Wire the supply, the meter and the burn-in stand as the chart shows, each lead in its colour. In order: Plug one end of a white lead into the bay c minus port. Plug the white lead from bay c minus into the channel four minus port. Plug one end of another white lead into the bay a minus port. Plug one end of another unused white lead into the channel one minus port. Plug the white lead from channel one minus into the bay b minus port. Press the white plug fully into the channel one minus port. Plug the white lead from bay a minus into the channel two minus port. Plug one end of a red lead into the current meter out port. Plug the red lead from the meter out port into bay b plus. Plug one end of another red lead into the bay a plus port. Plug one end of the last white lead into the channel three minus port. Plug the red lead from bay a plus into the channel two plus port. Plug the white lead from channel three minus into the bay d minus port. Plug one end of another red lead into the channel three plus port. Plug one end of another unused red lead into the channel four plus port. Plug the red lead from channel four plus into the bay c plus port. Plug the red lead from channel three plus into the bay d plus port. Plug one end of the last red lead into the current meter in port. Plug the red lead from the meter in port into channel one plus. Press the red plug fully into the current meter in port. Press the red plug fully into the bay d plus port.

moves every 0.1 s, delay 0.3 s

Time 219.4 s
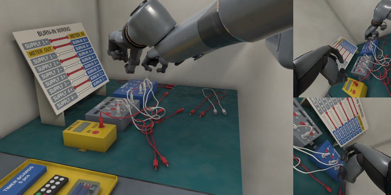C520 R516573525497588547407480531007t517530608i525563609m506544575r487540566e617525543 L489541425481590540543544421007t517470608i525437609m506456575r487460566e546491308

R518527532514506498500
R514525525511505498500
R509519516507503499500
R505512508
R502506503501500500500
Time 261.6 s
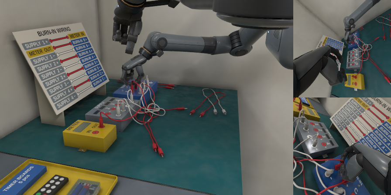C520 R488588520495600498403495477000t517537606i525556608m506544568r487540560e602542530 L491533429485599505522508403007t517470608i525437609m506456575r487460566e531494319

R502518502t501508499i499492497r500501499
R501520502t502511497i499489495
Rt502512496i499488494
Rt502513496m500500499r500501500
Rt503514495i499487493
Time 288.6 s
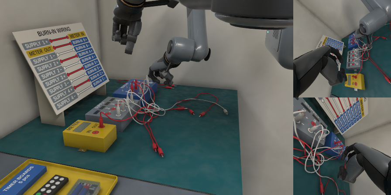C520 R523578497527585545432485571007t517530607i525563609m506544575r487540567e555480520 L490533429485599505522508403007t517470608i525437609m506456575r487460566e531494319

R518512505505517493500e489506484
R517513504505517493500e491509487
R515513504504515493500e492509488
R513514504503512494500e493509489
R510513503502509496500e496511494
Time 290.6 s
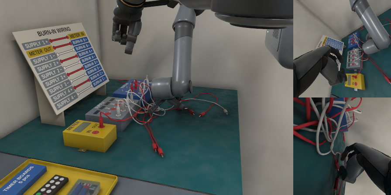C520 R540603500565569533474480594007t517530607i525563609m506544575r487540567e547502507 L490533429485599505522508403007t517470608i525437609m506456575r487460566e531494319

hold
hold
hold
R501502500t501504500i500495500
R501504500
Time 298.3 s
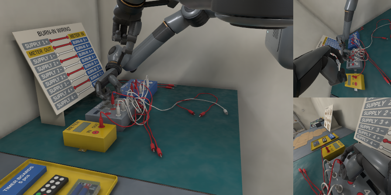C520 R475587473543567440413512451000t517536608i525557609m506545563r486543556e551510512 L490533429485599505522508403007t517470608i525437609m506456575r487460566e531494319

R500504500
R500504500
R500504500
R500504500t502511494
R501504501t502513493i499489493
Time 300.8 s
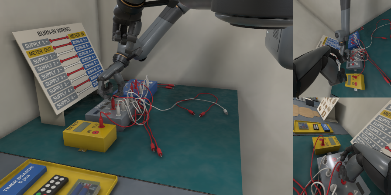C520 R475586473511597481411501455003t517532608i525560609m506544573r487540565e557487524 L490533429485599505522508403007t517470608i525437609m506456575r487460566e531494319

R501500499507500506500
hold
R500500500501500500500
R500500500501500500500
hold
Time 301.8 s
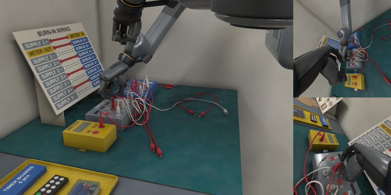C520 R475585473497600497411496455002t517533608i525560609m506544575r487540567e556481523 L490533429485599505522508403007t517470608i525437609m506456575r487460566e531494319

R500503500t501506497i500494497m500500499r500500499
R500505500t501510496i499491496m500500497r500500497
R500508500
R500509501t501507498i500494498m500500497r500500497
R501511502t500503500i500497500m500500497r500500497
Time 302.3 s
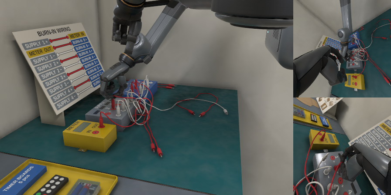C520 R475586473497600497411496455000t518539605i525553606m506544573r487540565e556482523 L490533429485599505522508403007t517470608i525437609m506456575r487460566e531494319

R502514503t500502500i500498500m500500497
R502516503t500501500m500500497r500500497
R501515502i500499501m500500497
R501515502t500503500i500499502m500500497r500501497
R502517502t501506499i500497501m500500497
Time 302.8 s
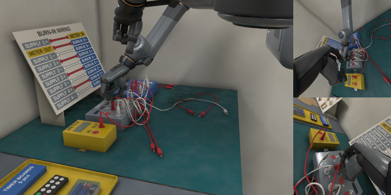C520 R475588474496600497411495455000t518538605i525552605m506544568r487540560e557485523 L491533429485599505522508403007t517470608i525437609m506456575r487460566e531494319

R502518502t501508498i499496501m500501498
R502519503t502509497r500501499
R503520503t502510496i500495501m500501499
Rt502511496r500501499
Ri499494501
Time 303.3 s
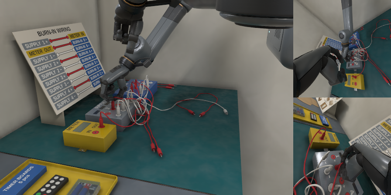C520 R474589473495600497411494455000t517537606i525552603m506545564r487542557e556486523 L491533429484599505522509403007t517470608i525437609m506456575r487460566e531494319

Rt502512495i499493500
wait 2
R503515502t502508497i500497502m500499503r500499502
R503510502t501500500i501505504m500498507r500499505
R503506502t500494502i501511506m500501508r500500507
R503502501t500492502i501512506m500499508r500500507
R502499501i501513507m500500505r500499505
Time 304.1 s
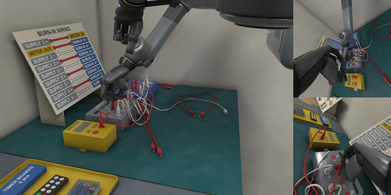C520 R475589473496600497411495455000t517537606i525552603m506544567r487542558e556485523 L491533429485599505522508403007t517470608i525437609m506456575r487460566e531494319

R500497501i501511507r500498504
R497492502t500499500i500503502r500499502
R497487503i500498499
R497480504
R498474505i500498499
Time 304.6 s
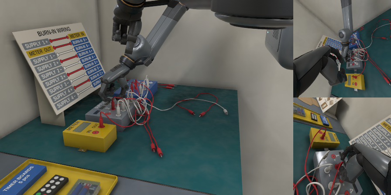C520 R475587474497600497411496455009t517529608i526567611m506544574r487540567e557483523 L490533429485599505522508403007t517470608i525437609m506456575r487460566e531494319

R503472503
R509473499i500499500
R517478495
R521484493
R518491493
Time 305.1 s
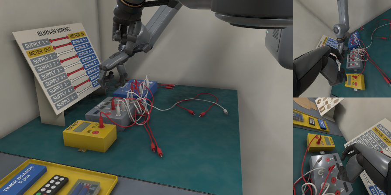C520 R475574476497600497411496455008t517529608i525563609m506544575r487540567e560471524 L490533429485599505522508403007t517470608i525437609m506456575r487460566e531494319

R513496495
hold
R502500499
R500500500
hold
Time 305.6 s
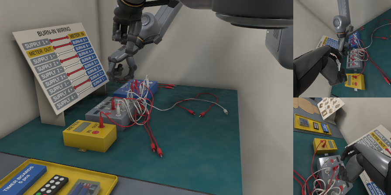C520 R484569473497600498411496455008t517529608i525563609m506544575r487540567e563464525 L490533429485599505522508403007t517470608i525437609m506456575r487460566e531494319

hold
R501501499499499500500
R503503495499498499500
R506505491499495499500
R510508486498492498500
R514510483497490498500
R517511479497488498500
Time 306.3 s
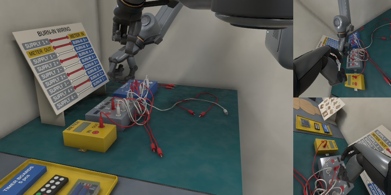C520 R484570472498600496412496453008t517529608i525563609m506544575r487540567e563466525 L490533429485599505522508403007t517470608i525437609m506456575r487460566e531494319

R520512476496485498500
R522511473495483498500
R525510472494481499500
R527508472493480501500
R528507473492479502500e507535511
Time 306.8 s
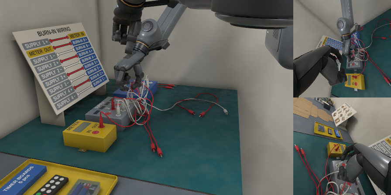C520 R494575461503599490425496434008t517529608i525563609m506544575r487540567e563475528 L490533429485599505522508403007t517470608i525437609m506456575r487460566e531494319

R529504475491478504500e511538513
R529502479490477506500e514539512
R529500482489477507500e517538511
R528499487489478509500e518536509
R526498492489479511500e523538509
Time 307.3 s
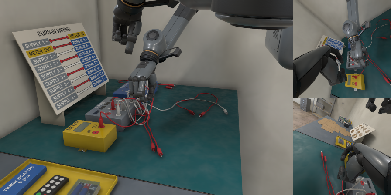C520 R509578445505597478456482412008t517529608i525563609m506544575r487540567e568493534 L490533429485599505522508403007t517470608i525437609m506456575r487460566e531494319

R525498497489480513500e526538508
R524499503490482515500e529535507
R524500508490483516500e533533506
R524502513491484517500e535531504
R523504518493485517500e536527503
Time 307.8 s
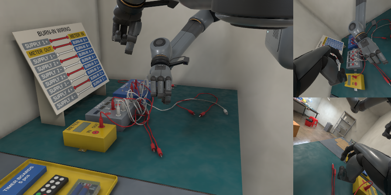C520 R523577439498591459499459409008t517529608i525563609m506544575r487540567e581513539 L490533429485599505522508403007t517470608i525437609m506456575r487460566e531494319

R524507523494486517500e538524501
R525509526495487517500e540521500
R526510528496488517500e541517499
R528511530497489516500e541513499
R530512532499490514500e540509498
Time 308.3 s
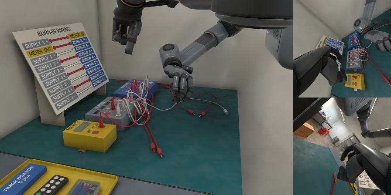C520 R535578448483580443538452421008t517529608i525563609m506544575r487540567e601527541 L490533429485599505522508403007t517470608i525437609m506456575r487460566e531494319

R532513532500490512500e539506497
R533512532501490511500e537503496
R534512531501490510500e535501495
R534510530501491509500e532499495
R533509528502491507500e530497495
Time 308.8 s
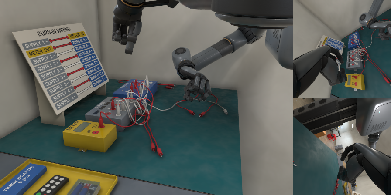C520 R550584465473572436564463433008t517529608i525563609m506544575r487540567e623531539 L490533429485599505522508403007t517470608i525437609m506456575r487460566e531494319

R533508526502492505500e527496495
R531506524501492504500e524494495
R529504521501493503500e521493496
R525503518502494502500e517494496
R522502515502494502500e515495497
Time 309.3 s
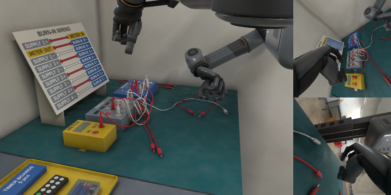C520 R569589481473569433579475443008t517529608i525563609m506544575r487540567e640529536 L490533429485599505522508403007t517470608i525437609m506456575r487460566e531494319

R519501512501495501500e512495497
R515501509500496500500e508496498
R510501507e505497499
R505500504500499500500e503498500
Re501499500
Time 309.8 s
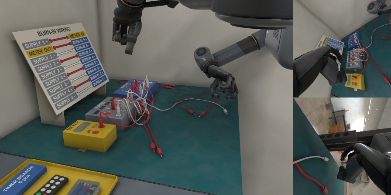C520 R581590490477569432585480451008t517529608i525563609m506544575r487540567e648526535 L490533429485599505522508403007t517470608i525437609m506456575r487460566e531494319

hold
hold
hold
R501508498
R501517497
R501525496501501501500
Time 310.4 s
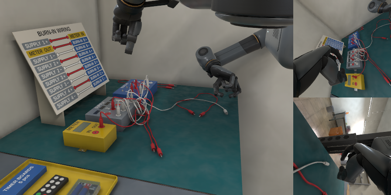C520 R583590491478569431586480453008t517529608i525563609m506544575r487540567e648525535 L490533429485599505522508403007t517470608i525437609m506456575r487460566e531494319

R502530496
R501526497
R501518499
R500511500
R500506500
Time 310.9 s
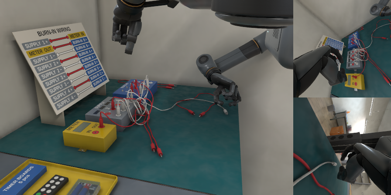C520 R584601489477569432586481452008t517529608i525563609m506544575r487540567e647531532 L490533429485599505522508403007t517470608i525437609m506456575r487460566e531494319

R500503500
hold
Rt500501500
hold
Rt501502500i500498500
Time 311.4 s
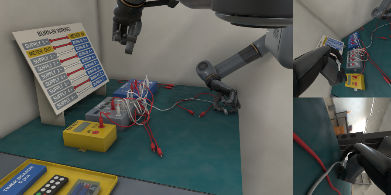C520 R584605489477569432586481452007t517529608i525563609m506544575r487540567e646533532 L490533429485599505522508403007t517470608i525437609m506456575r487460566e531494319

Rt501504500i500495500
R500503501
R500503501t500503500
Rt500502500i500495500
Rt500503500
Rt500503500
R499499501t500499500i500499500
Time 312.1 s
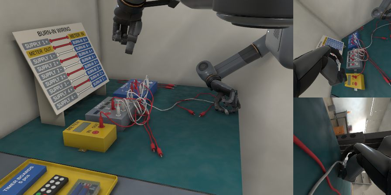C520 R585605489478570432586480452002t517533608i525560609m506544575r487540567e646532531 L491533429485599505522508403007t517470608i525437609m506456575r487460566e531494319

R499495501t501504497i500494497m500500499r500500498
R499490500t501510494i499490493m500500497r500500497
R500486500i499491495r500500497
R500490499t501504498i500495498m500500497r500500497
Rm500500497r500500497
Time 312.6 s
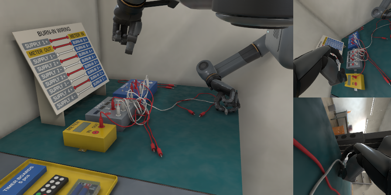C520 R584604489477570432585481452000t517535607i525558608m506544574r487540566e646531532 L490533429485599505522508403007t517470608i525437609m506456575r487460566e531494319

R500500500m500500497r500500497
Rt501506498i499494497m500500497r500500497
Rt501507497i499493496m500500497r500500497
R500497500t502509496i500491495m500500497
R499494500500500501500m500500497r500501498
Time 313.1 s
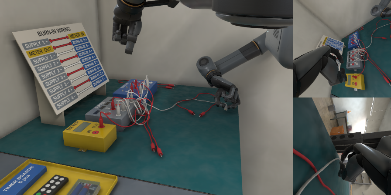C520 R584601489477570432586481452000t517535607i525558609m506544569r487540561e647530533 L490533429485599505522508403007t517470608i525437609m506456575r487460566e531494319

R496491501500499504500t502510496m500500497
R493489503500498508500i499490495m500501498r500501499
R489490505501497513500r500501499e504497500
R486491505502496516500e504498499
R484491506502495517500
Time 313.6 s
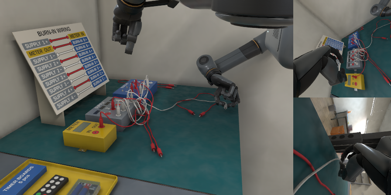C520 R583598490475569432587484453000t517536607i525558609m506544564r487541558e648528533 L490533429485599505522508403007t517470608i525437609m506456575r487460566e531494319

R484492507503495518500
R483492507503495519500
R483492507503495518500
R484491507503495518500
R484491508504494518500
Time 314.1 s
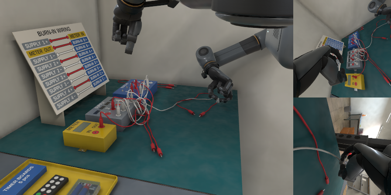C520 R574593493460561432590514460000t517536607i525558609m506545564r487542557e650526533 L490533429485599505522508403007t517470608i525437609m506456575r487460566e531494319

R483491508505495518500
R482491508505495518500
R483491509505495518500
R483490509505495517500
R484490509505495517500
